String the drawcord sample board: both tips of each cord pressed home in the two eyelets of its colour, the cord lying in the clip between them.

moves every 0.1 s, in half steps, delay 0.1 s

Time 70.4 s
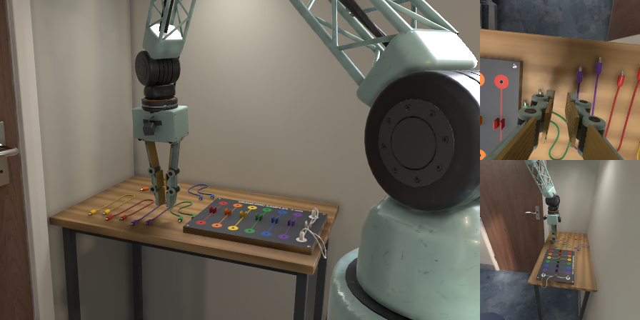C515 R449605545504600504406502533020e487424482

R473518512502494505500
hold
R499502502503500503500
hold
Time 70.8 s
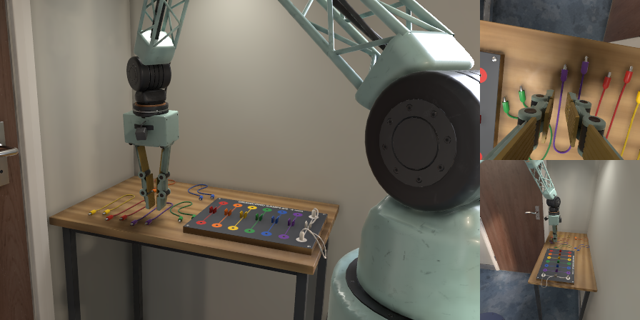C515 R444608547502600505404501528020e483429484

hold
R494516484502500501500
R488530468
R487536470502498501500
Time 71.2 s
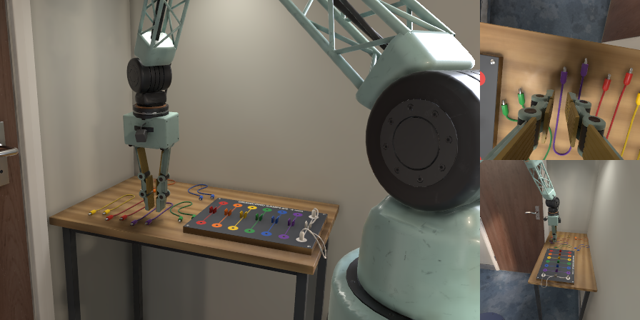C515 R443610545501600506404500528020e483429484

R496528485
R500520496500500500500
R499514497
R500506500
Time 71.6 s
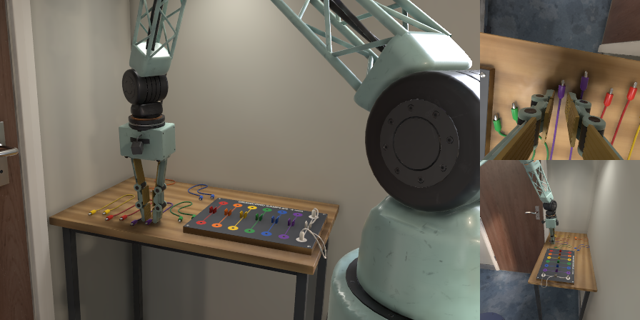C515 R442615542502600507404500528020e479432483

hold
R500500500500500500490
hold
hold
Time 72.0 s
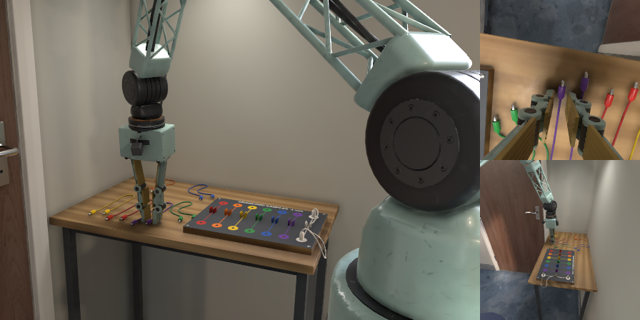C515 R442615542502600507404500528020e479432484

hold
hold
R500500500500500500497
hold
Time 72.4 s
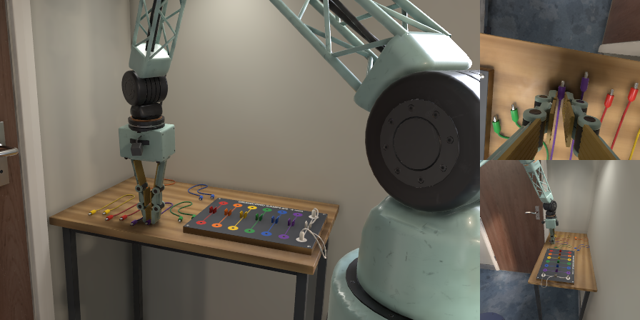C515 R442615542502600507404500528010e479432484

hold
R500492504500500500495
R501482512
R508460532503500499500
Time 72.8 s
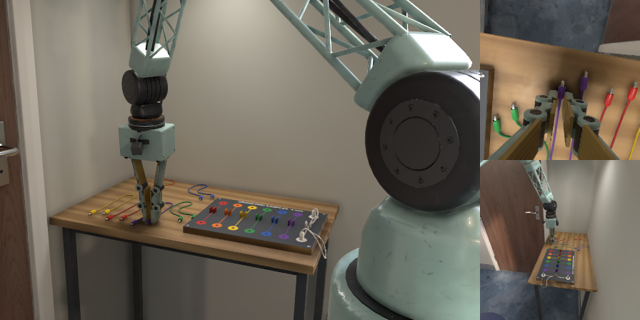C515 R442614542502600507404500528009e479432484

R515442555
R525422577505500498500
R526412588505500498500
R524404592506500496500
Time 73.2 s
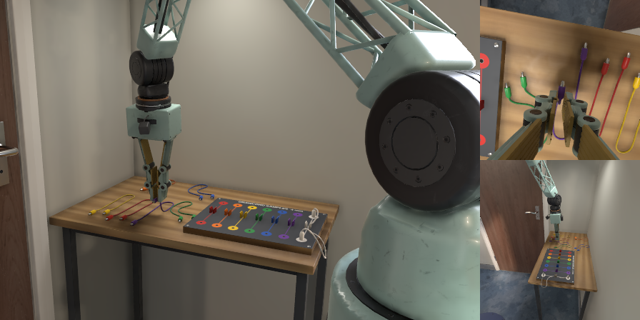C515 R445604552502600509404499528009e485427483

R517402589508500497500
R498400572
R479398547508500497500
R459400503
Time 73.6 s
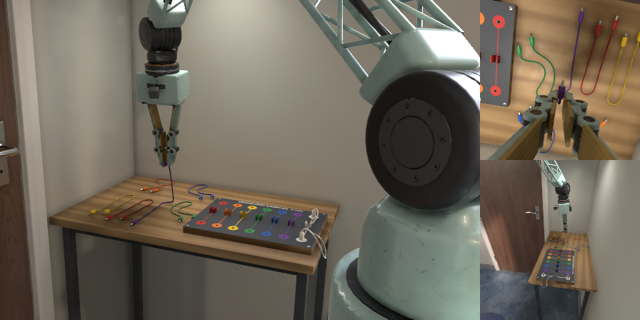C515 R448583570503599512404499528009e492422483

R454398462
R460398427
R466402410
R470402405
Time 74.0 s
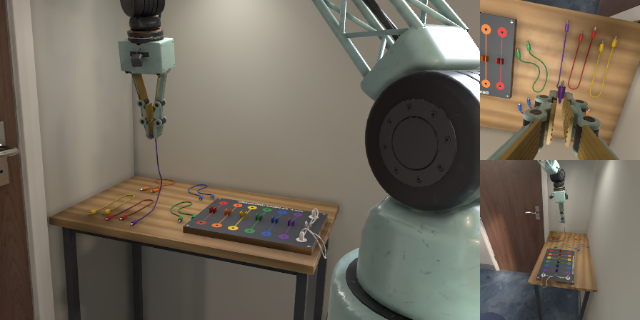C515 R440563565504599516404499528009e492411472

R471402404
R473402404
R474402407
R475398414
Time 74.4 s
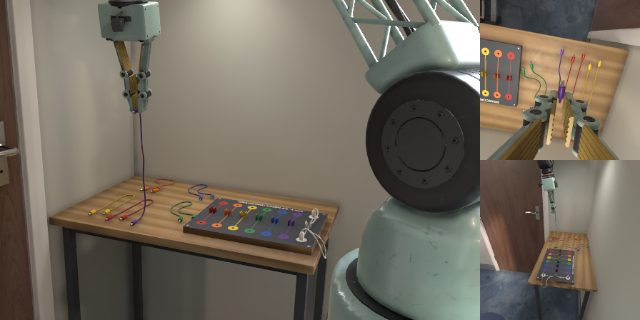C515 R434540543503599517404499527009e495396453

R481394426
R493394442495504498500
R505402456496506498500
R520430461496508498500
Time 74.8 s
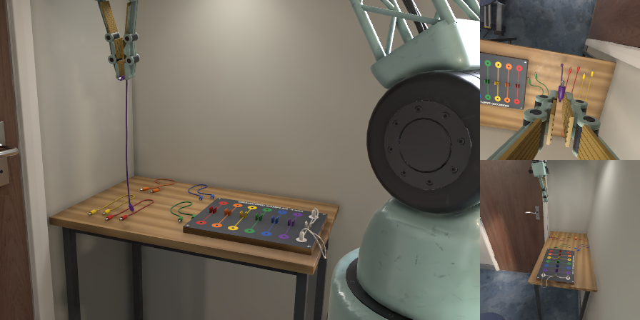C515 R431518529504599516404499529009e500386438

R533460460498510499500
R546486457501512498500
R557496451502516496500
R570500446502520496500
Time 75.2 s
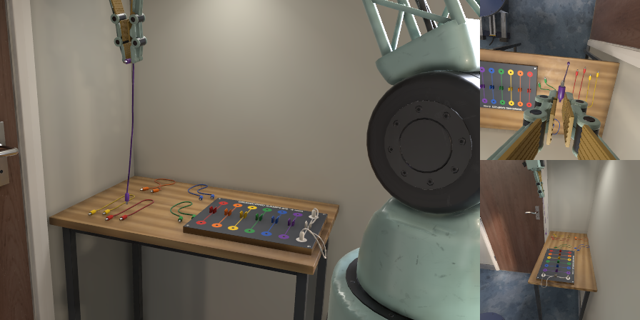C515 R438510520505598517407499536009e507379429

R581500442502522495500
R594498437502524495500
R604498435502526495500
R616502438503530493500
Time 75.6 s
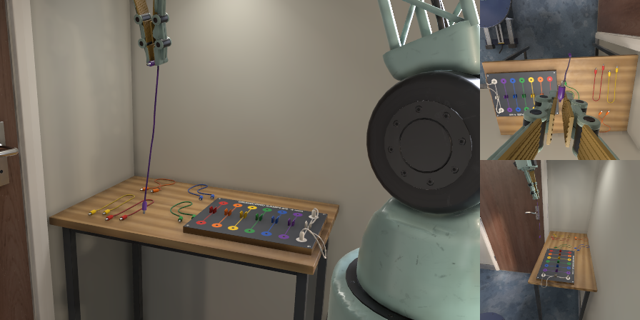C515 R456510508509598520414498550009e518372418

R620510442504532491500
R622534450502532490500
R624558455502530490500
R619586459502530490500
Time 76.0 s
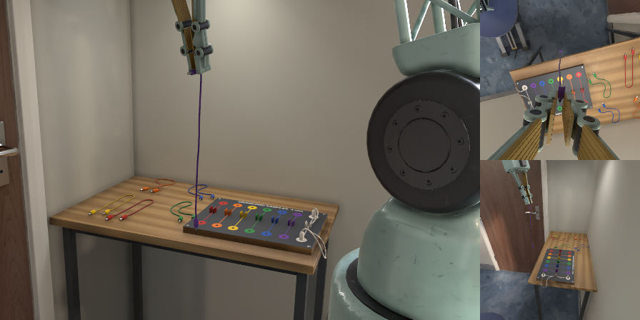C515 R480515496516597521426498567009e531367406

R609602462502528490500
R596612467502524490500
R587612471501522492500
R577604484504520491500
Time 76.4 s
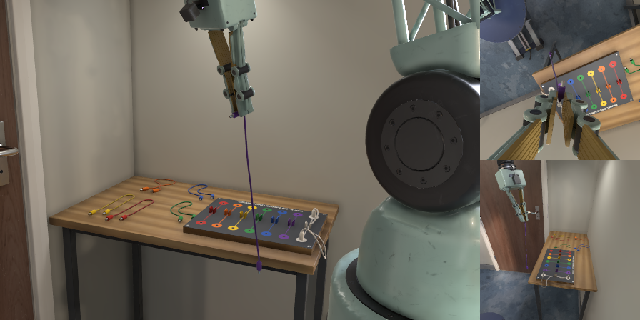C515 R502536489524595519440499580009e531367409

R569598503507518490500
R565588531510518483500
R562580557513520477500
R551570576514518473500
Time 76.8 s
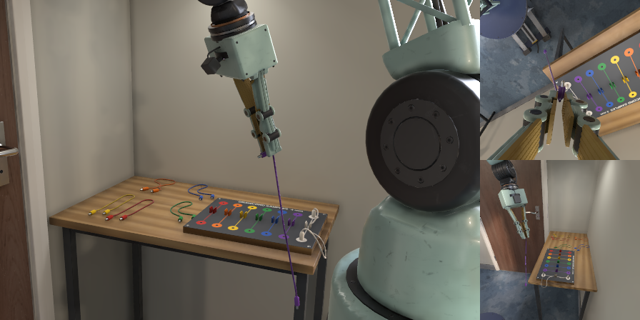C515 R517555491535592519451500587009e523373425

R542564582515516472500
R535562584515514472500
R529562586517512472500
R528564585514510473500
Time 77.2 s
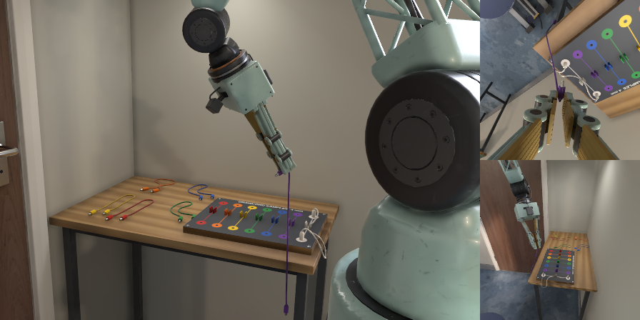C515 R525567505551584519462502592009e509388449

R527564587514508473500
R529564587514508473500
R529564587512508473500
R529566587512508473500
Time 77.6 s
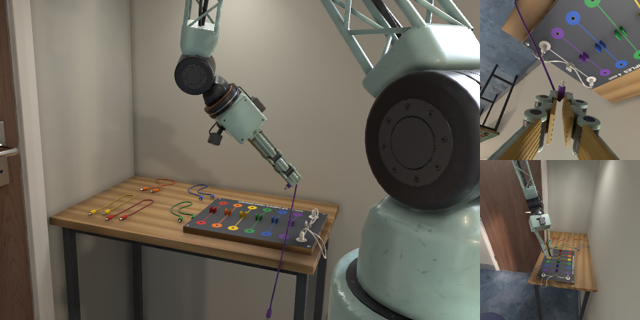C515 R531580523566572519471502596009e497408471

R528566589511508472500
R526566588510506474500
R526562584508502477500
R524554572508498482500
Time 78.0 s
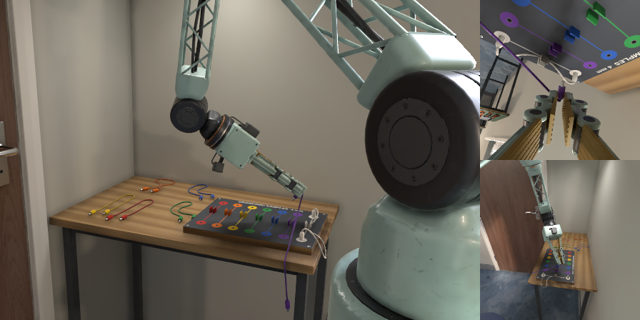C515 R536593540580558515480502598009e490433491

R519542559508496486500
R510528542506494492500
R506518527504494495500
R503508512
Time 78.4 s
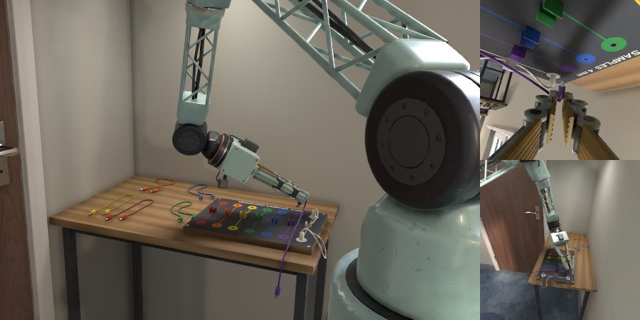C515 R540602553585549517480501598009e489449502

hold
R500500500500500500500
R500500500
hold
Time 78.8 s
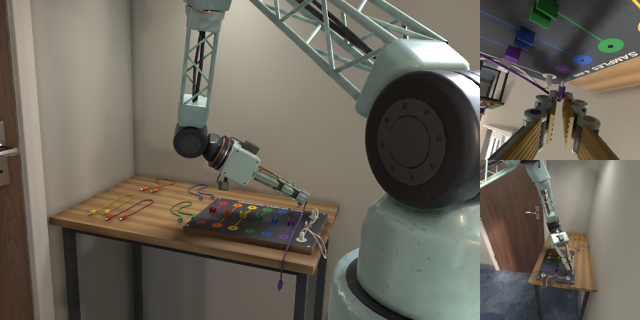C515 R541603554585549519479500598009e488451502

hold
hold
hold
hold
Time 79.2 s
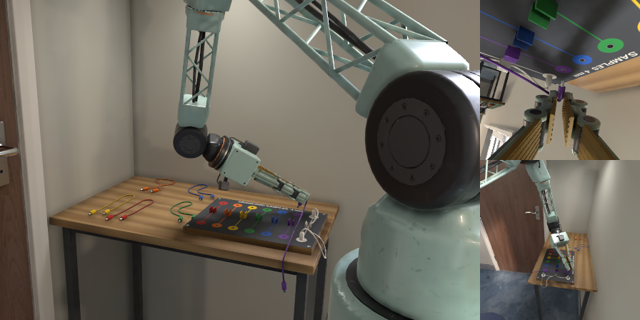C515 R541603554586548518479500598009e488451503

hold
hold
hold
R501514498502500496500
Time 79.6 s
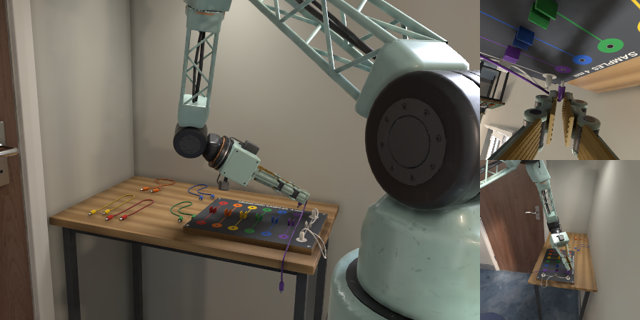C515 R541603554586548518479500598009e488451503

R502526496501500494500
R501526498501500494500
R499518497
R498510499
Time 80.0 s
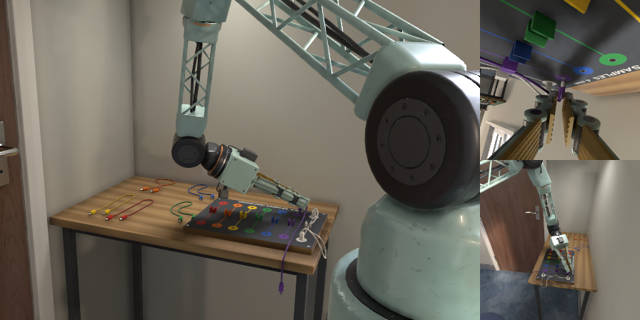C515 R541607554587545518480500598009e487456504

R496508498
R496508498
R496504498499500502508
hold
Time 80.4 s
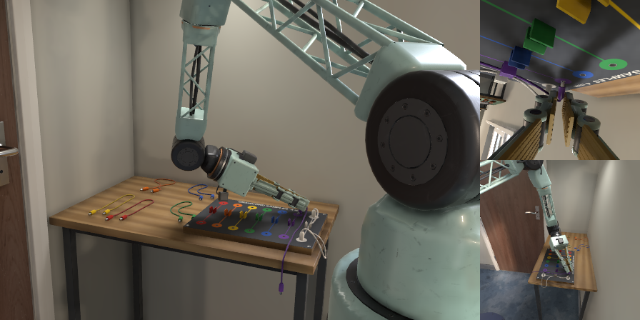C515 R541608554587545518480500598009e486458505

hold
R494504499
R492504499
R490504498
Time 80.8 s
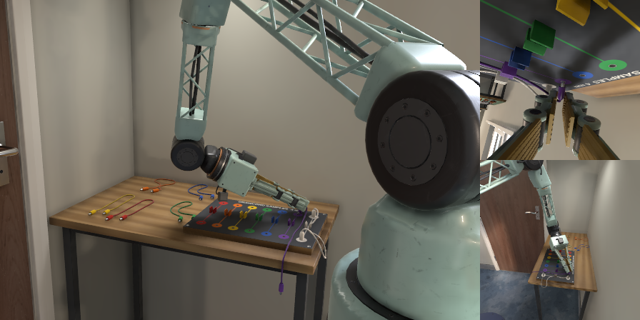C515 R541608554588545518480500598010e486458505

R490502498
R488502497
R488504497
R490504498
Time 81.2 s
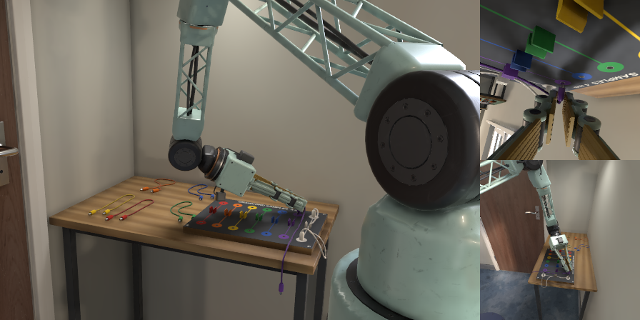C515 R539608553588545518480500598010e485458504

R492504499
hold
hold
R498502499499500502490
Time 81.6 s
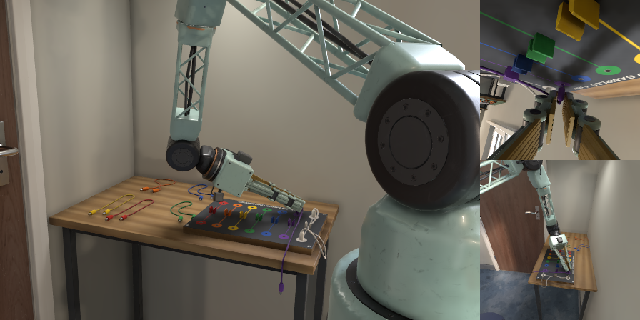C515 R538608553587545518480500598010e484459504

hold
hold
hold
hold
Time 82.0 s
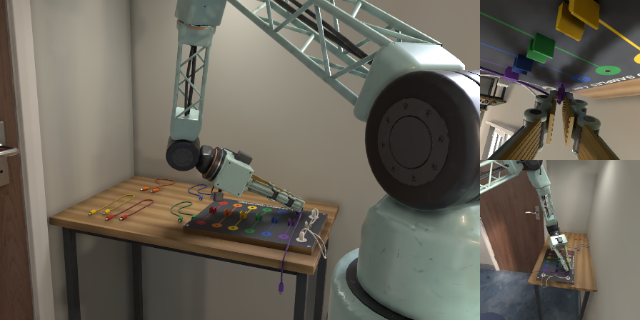C515 R538608553587545518480500598009e484458504

hold
R502506501499500506500
R504512502498500510500
R504516502
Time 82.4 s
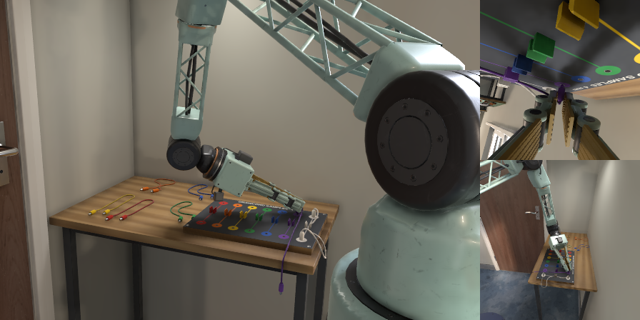C515 R538608553586547518480500598009e484458504

R504520502
R502520501
hold
hold
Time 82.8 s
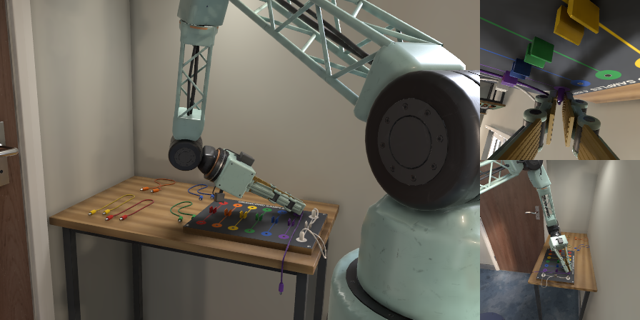C515 R538610553586547518480500598009e485458504

R502510501
hold
hold
hold
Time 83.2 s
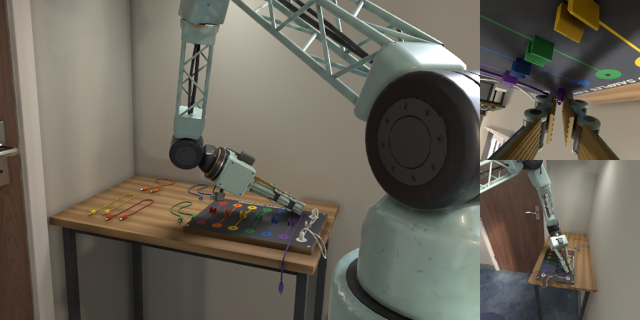C515 R539610553586548518480500598009e485458504

R500500500500500500500
hold
hold
hold
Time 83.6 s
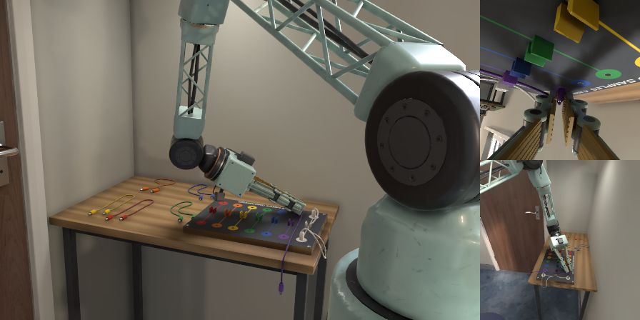C515 R539610553586548518480500598009e485457504

R500500500500500500510
hold
hold
hold
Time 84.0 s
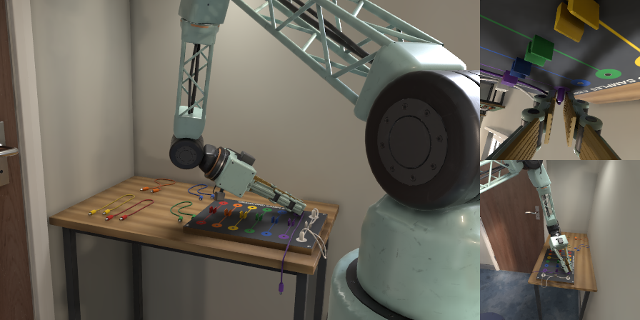C515 R539610553586549518480500598014e485457504

R497500501
R492498499
R485490495498498504500
R475474487499496508500
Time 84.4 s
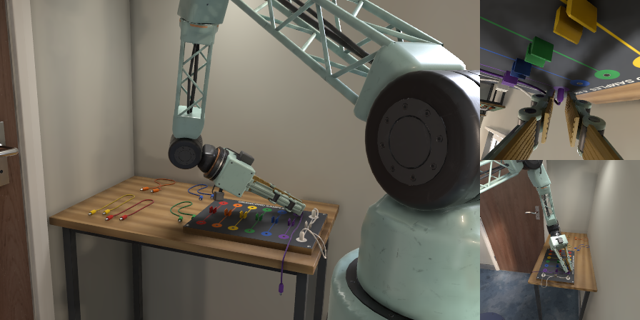C515 R537610553586549518480500598020e485457504

R472460479496492514500
R473454468494486524500
R480454462488482532540
R485460451484478536540
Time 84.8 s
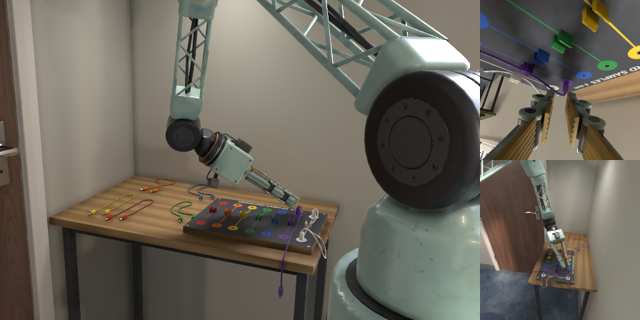C515 R533603549580556522473500596020e486444497

R486470443476476539540
R488476435471474540540
R487482433467472538531
R482492428462468536500
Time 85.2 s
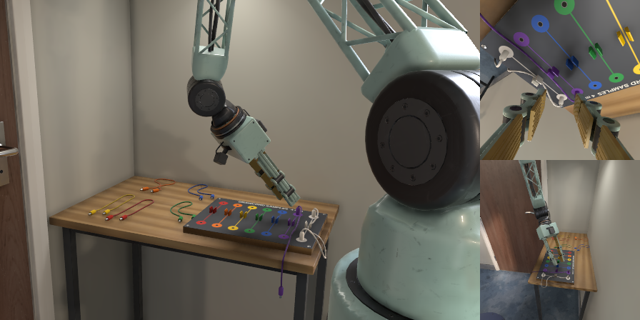C515 R529596536556579526453505588054e498419484

R483498431460470530500
R483502440463472523500
R484504447466476517500
R484506447467476516500
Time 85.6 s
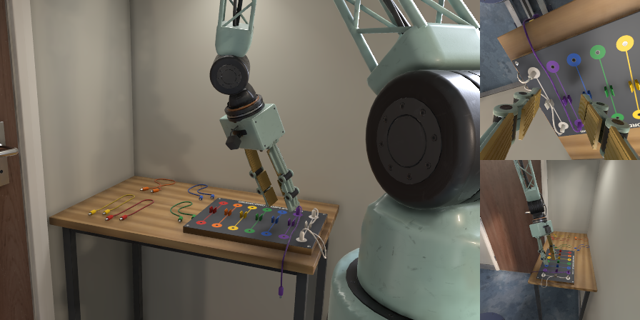C515 R525595523537592516433514573064e510406476

R479510435464470512500
R474520422463464510500
R467532413465462504500
R469540407471466502500
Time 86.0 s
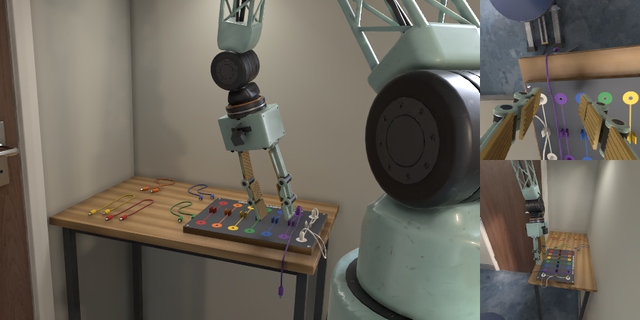C515 R520598509529596502417524551064e512404475

R470546416478474499500
R477546428485484500500
R484538449491492500500
R491528467
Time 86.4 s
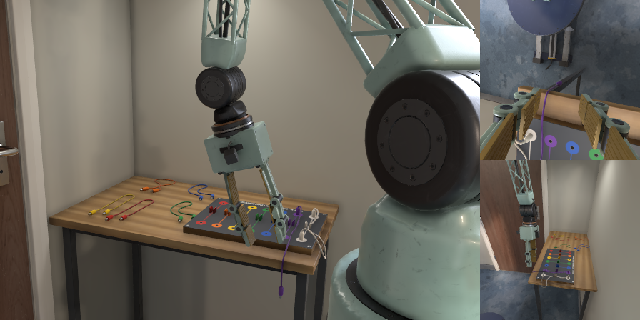C515 R515606493531595495411530533064e502409476

R495516482
hold
hold
hold
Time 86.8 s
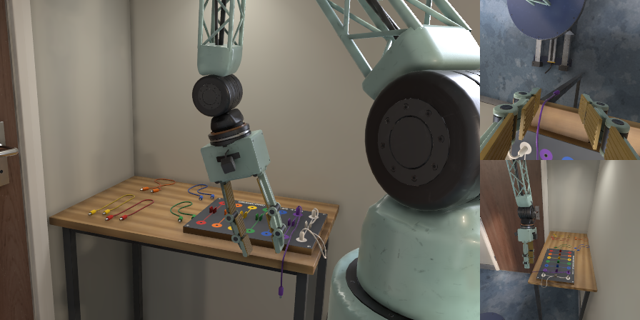C515 R514609490531595495410531532064e498412477

R503502499500500500466
R507514494503500499500
R512528492508500497500
R516538490511500496500
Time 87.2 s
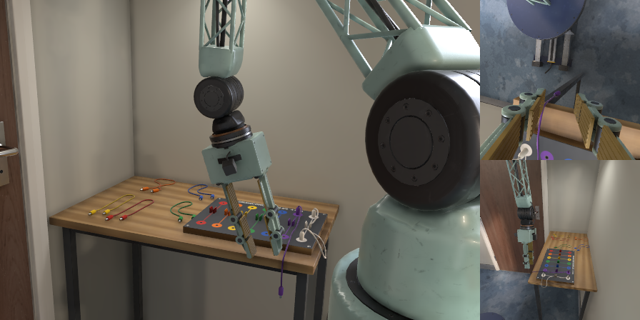C515 R515611489531595495410530532042e498413478

R517540488511500496500
R516540490510500498500
R516542490510498498500
R520556494508498497500
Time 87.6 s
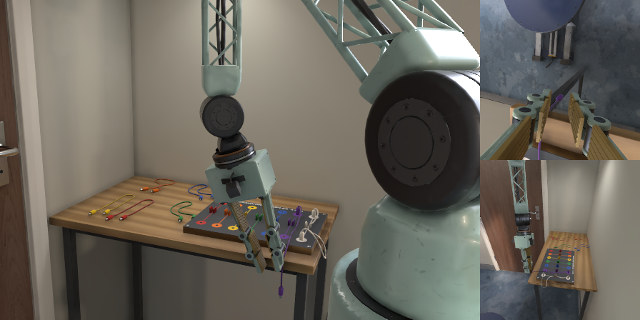C515 R518619487533594502411530535030e493420482

R522570499505500498500
R525566509
R521550512502500501492
R512526512
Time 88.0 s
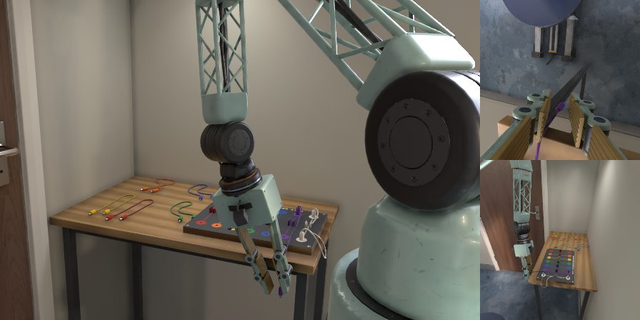C515 R523632487534594504412531535030e489434492

R507512510
R504502506
hold
hold
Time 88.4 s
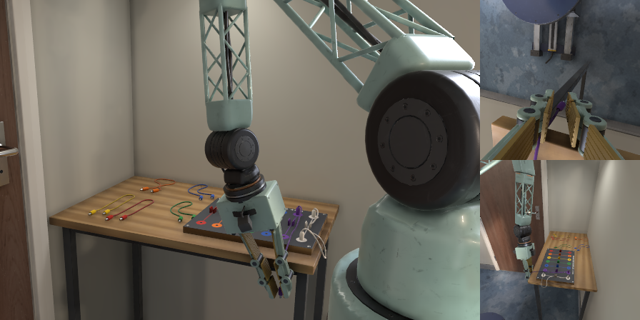C515 R525635489534594505411530535022e490438495

hold
R500500500500500500478
hold
hold
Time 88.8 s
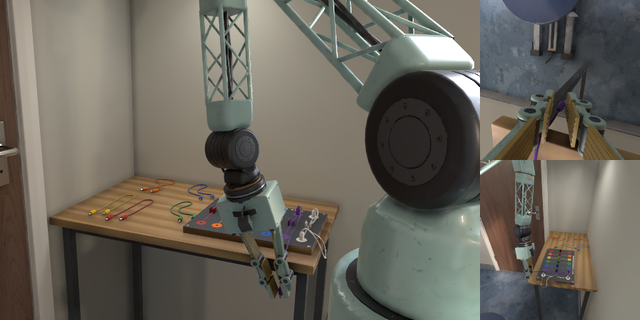C515 R525635489534594505411530535015e490438495

hold
hold
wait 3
R497494492
R491484481
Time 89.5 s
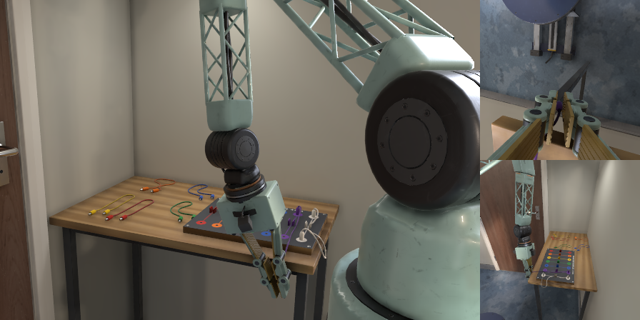C515 R525635489534594505411530535009e490438495

R483464466
R476448456497498501500
R473438457493498501500
R473436463490500502500
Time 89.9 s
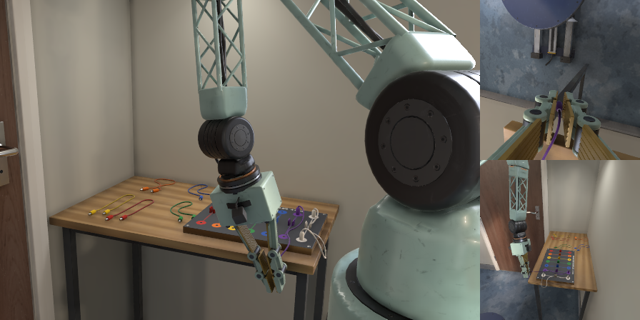C515 R521628483533594505411529535009e487431488

R473438468488500501500
R476440476490500502500
R480442482490502502500
R482440485490502502500
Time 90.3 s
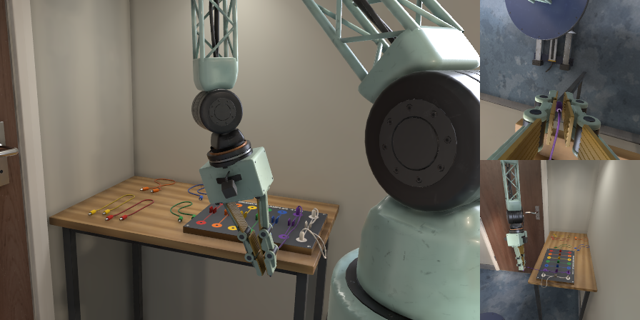C515 R515613476532595501410530532009e489416475

R486438492488500501500
R490432498488500501500
R495442502488502501500
R497462501490502502500
